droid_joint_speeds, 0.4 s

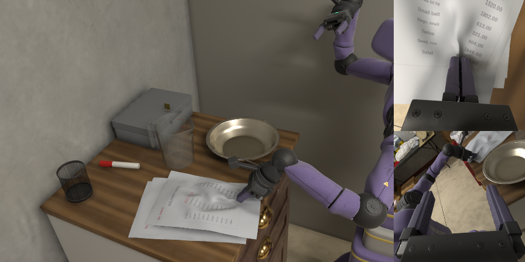R joints 83 21 3 108 -79 102 29, 319 -73 1215, 19 95 -26, 88 -28 -39, 68. L joints 20 66 3 104 -128 77 27, 417 391 911, 60 17 -78, 28 -96 0, 2. Torso joints 288. Camera 95 1091 1682, 44 -69 -57, -88 -47 -10

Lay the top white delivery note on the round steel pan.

[0.00, 0.00, 0.00, 0.01, 0.00, 0.00, 0.01, 0.00, 0.15, 0.07, -0.02, 0.03, 0.08, 0.13, 0.01, 0.99, 0.000]
